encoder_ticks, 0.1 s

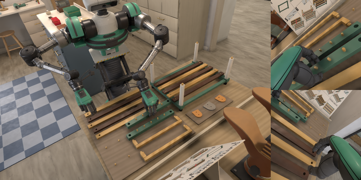R joints 66 77 -72 118 56 -52 42, 496 -280 113, 0 2 -100, 99 14 0, 41, tips 15 19 124, 24 75 126, 6 74 125, -10 40 66, -22 39 60. L joints 88 16 -102 74 47 -63 81, 622 19 51, 0 0 -100, -99 -13 0, 25, tips 15 -27 124, 24 -67 125, 6 -67 125, -10 -40 61, -21 -39 55. Torso joints 246. Base. Camera 1282 -270 839, -72 24 -65, 40 91 -11
2804,2929,1229,3389,2681,1460,2524,41,15,19,124,24,75,126,6,74,125,-10,40,66,-22,39,60,3045,2233,888,2886,2579,1334,2974,25,15,-27,124,24,-67,125,6,-67,125,-10,-40,61,-21,-39,55,246,0,0,2048

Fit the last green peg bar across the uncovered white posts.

2813,2840,1230,3352,2640,1412,2556,40,15,19,124,24,75,126,6,74,125,-10,40,66,-21,39,59,3086,2263,904,2934,2615,1282,2977,10,17,-48,117,23,-57,122,6,-56,121,-10,-41,58,-21,-39,53,246,0,0,2048
